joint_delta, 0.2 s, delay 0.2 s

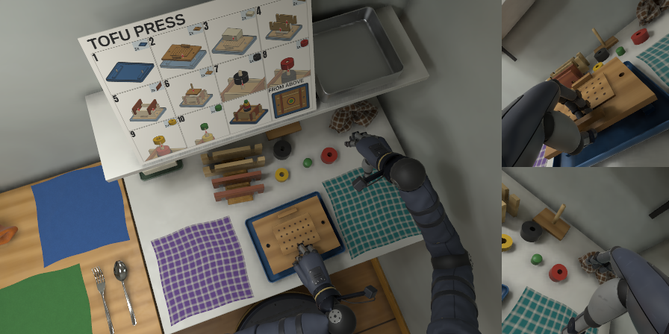R joints 31 38 -9 112 36 -96 21, 551 -311 175, 0 0 -100, 100 0 0, 96, tips 15 -12 123, 21 106 124, 4 106 125, -13 107 122, -28 104 102. L joints 23 -3 -82 113 -36 -109 71, 361 -100 67, 34 2 -94, -94 -6 -34, 17, tips 14 -30 124, 23 -63 125, 5 -63 125, -10 -43 56, -22 -42 51. Torso joints 694. Base. Camera 341 84 1180, 28 -11 -96, -33 -94 1

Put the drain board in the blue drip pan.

R499500500501500500500500 L515506483493518496528485t504471488i498516494m500516492r500500500l500500500
